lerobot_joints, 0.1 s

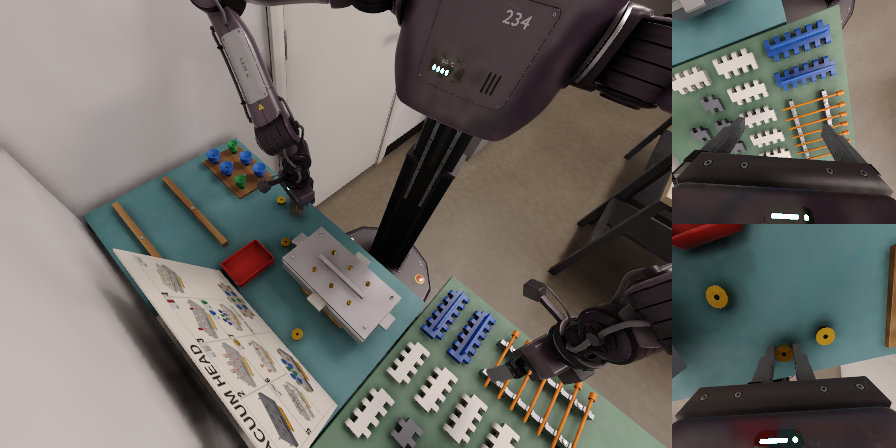R joints 70 63 -124 117 -44 -29 -24, 270 -261 23, 0 0 -100, -38 -93 0, 25. L joints 110 68 -130 113 -67 -2 -172, 401 330 182, 0 0 -100, -82 57 0, 110. Torso joints 867. Base. Camera 690 57 740, -51 -23 -83, -53 84 9
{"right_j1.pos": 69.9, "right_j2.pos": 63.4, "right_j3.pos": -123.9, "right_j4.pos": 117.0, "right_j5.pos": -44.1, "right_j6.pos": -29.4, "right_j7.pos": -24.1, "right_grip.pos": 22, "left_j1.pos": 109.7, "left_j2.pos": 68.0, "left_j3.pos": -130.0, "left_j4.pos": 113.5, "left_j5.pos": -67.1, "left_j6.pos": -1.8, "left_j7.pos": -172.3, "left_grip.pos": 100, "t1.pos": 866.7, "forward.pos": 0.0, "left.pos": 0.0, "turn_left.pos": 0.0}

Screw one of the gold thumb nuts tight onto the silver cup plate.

{"right_j1.pos": 72.8, "right_j2.pos": 64.3, "right_j3.pos": -122.8, "right_j4.pos": 120.2, "right_j5.pos": -48.8, "right_j6.pos": -28.9, "right_j7.pos": -24.8, "right_grip.pos": 0, "left_j1.pos": 109.7, "left_j2.pos": 68.0, "left_j3.pos": -130.0, "left_j4.pos": 113.5, "left_j5.pos": -67.0, "left_j6.pos": -1.8, "left_j7.pos": -172.4, "left_grip.pos": 100, "t1.pos": 866.7, "forward.pos": 0.0, "left.pos": 0.0, "turn_left.pos": 0.0}
